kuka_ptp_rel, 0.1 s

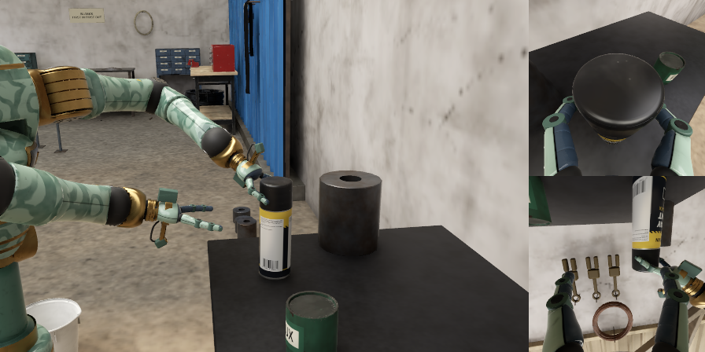R joints 81 -8 -116 99 -14 -57 19, 330 248 166, 60 77 -23, -79 62 0, 83, tips 0 -50 96, 0 49 97. L joints 107 107 -127 119 -150 20 -39, 359 398 170, 86 0 -50, 0 -100 0, 58, tips 0 35 97, 0 -34 97. Torso joints 553. Camera 888 -335 478, -58 76 -28, 80 60 -1

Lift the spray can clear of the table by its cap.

R: PTP_REL {A1 0.00, A2 0.01, A3 0.00, A4 0.05, A5 -0.01, A6 -0.05, A7 -0.01}
L: PTP_REL {A1 -0.97, A2 0.10, A3 2.20, A4 1.01, A5 1.79, A6 1.21, A7 -1.06}
L: GRIP(43.7)
